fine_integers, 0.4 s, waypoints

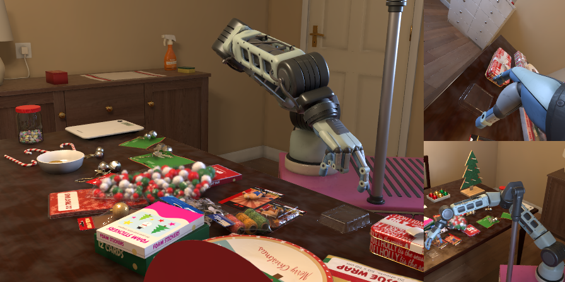R 283 688 85, 0 -1 -100, -68 74 0, 81, tips 13 -8 104, 20 87 105, 5 87 105, -9 33 56, -18 32 50. Camera 440 1573 387, 10 -96 -26, -99 -11 1
28332,68800,8497,11368,-29230,59,8060,1265,-804,10371,1974,8659,10517,519,8697,10522,-863,3327,5627,-1836,3242,5026

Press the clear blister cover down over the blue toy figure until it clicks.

27864,70172,5593,11928,-29005,-28,8060,1260,-808,10368,1983,8713,10542,523,8734,10526,-866,3317,5620,-1812,3233,5041
